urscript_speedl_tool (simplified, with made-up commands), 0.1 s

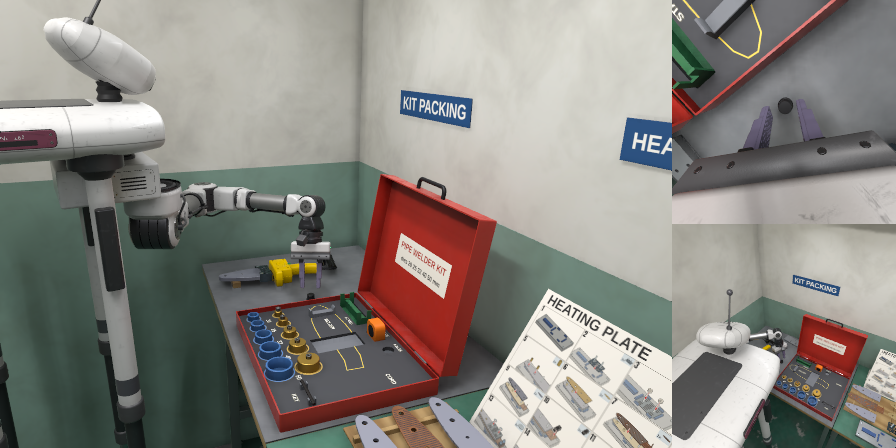R -67 620 1380, 0 97 -25, -100 0 3, 35. Base. Camera 676, 0 30 95, 100 -1 0

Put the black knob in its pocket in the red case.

speedl(in_tool([0.000, 0.000, 0.000, 0.00, 0.00, 0.00]), a=5)
rq_move(174)
set_base([0.000, 0.000, 0.00])
